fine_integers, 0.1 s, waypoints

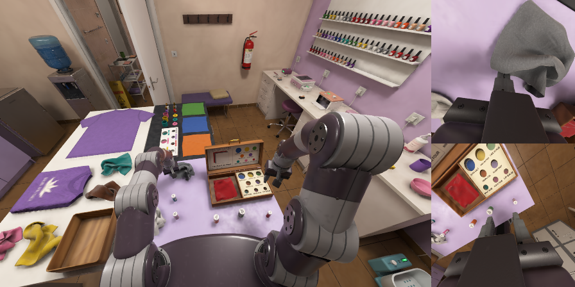R 355 -283 1108, 5 -2 -100, -30 -95 1, 42. L 577 246 847, 4 0 -100, 30 -95 1, 2. Base. Camera 25 -5 1699, 70 -4 -71, -6 -100 0
35509,-28292,110792,30884,-4810,890,4202,57675,24572,84729,31033,4739,570,216,0,0,0

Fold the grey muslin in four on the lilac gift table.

35476,-28365,110768,30896,-4811,899,4202,56799,24328,92065,31237,3324,1852,100,-14,-53,-3
